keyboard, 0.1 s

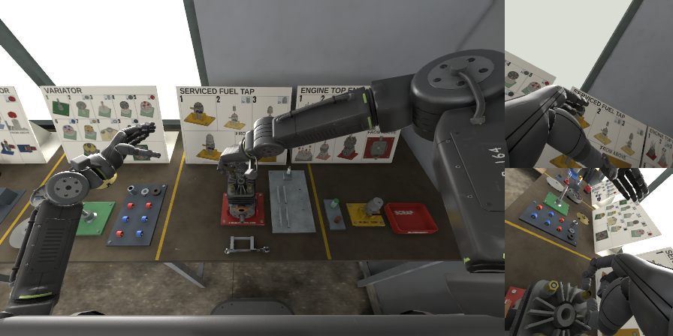R -56 491 350, 1 100 0, -91 1 42, 0, tips 6 30 89, 23 47 91, 5 36 59, -8 33 54, -18 34 48. L -255 375 376, 90 22 38, 35 17 -92, 81, tips 13 10 103, 18 -89 104, 3 -89 105, -11 -90 102, -24 -88 86. Base. Head 0 53. Camera 674, 0 80 60, 100 0 0

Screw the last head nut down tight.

R> thumb 1 1 0 index -1 -1 -1
